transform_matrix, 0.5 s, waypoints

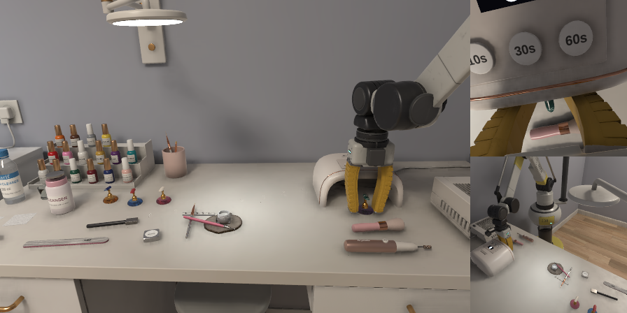R 538 -305 8, 0 0 -100, -71 -70 0, 33. Camera 210 339 379, 74 -59 -32, -64 -77 -5
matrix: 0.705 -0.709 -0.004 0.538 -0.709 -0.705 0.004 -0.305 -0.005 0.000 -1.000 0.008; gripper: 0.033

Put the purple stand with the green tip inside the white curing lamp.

matrix: 0.705 -0.709 -0.004 0.538 -0.709 -0.705 0.004 -0.304 -0.006 0.000 -1.000 0.007; gripper: 0.049
